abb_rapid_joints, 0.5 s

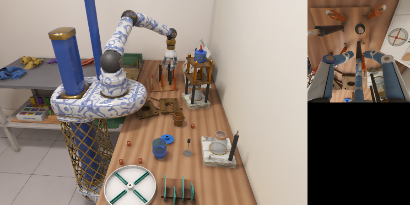R joints -86 59 -49 80 46 62 49, 359 469 143, 1 0 -100, 94 -33 1, 32, tips 0 -23 147, 21 12 147, -21 12 146. Torso joints 586. Base. Camera 368 -997 762, -8 84 -53, 100 9 -1
MoveAbsJ [-86.1,58.8,-49.0,79.5,46.4,62.0,48.9], vmax, fine, tool0;
g_MoveTo 31.5;
Set_thumb [0.0,-23.4,146.8];
Set_index [20.8,12.0,146.6];
Set_middle [-20.5,12.0,146.1];
Set_torso [586.3];
Set_base [0.0,0.0,0.0];

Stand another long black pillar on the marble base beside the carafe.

g_MoveTo 14.7;
Set_thumb [0.0,-14.1,146.8];
Set_index [12.9,7.9,146.7];
Set_middle [-13.3,7.7,147.0];
Set_base [-0.1,-0.1,0.0];
